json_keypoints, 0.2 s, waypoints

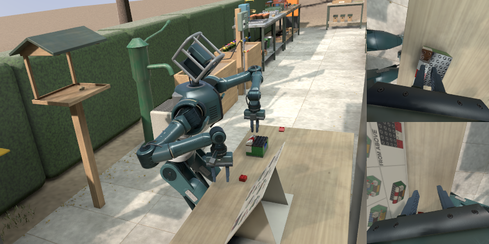R 235 -425 136, 1 0 -100, -99 -14 -1, 46. L 318 123 124, 0 -1 -100, 100 -9 0, 16. Base. Camera 527 -1619 917, -32 87 -38, 95 30 -10
{"right": {"points": [234.0, -425.5, 256.3, 267.5, -420.5, 136.6, 202.6, -430.0, 136.0]}, "left": {"points": [318.5, 123.7, 243.8, 335.7, 121.2, 123.8, 300.2, 124.4, 123.9]}, "base": [0.0, 0.0, 0.000]}

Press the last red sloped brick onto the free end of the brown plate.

{"right": {"points": [233.9, -425.2, 256.1, 267.4, -420.3, 136.4, 202.5, -429.8, 135.9]}, "left": {"points": [342.1, 172.1, 245.4, 359.4, 174.2, 125.3, 324.1, 168.3, 125.5]}, "base": [0.0, -0.1, 0.000]}
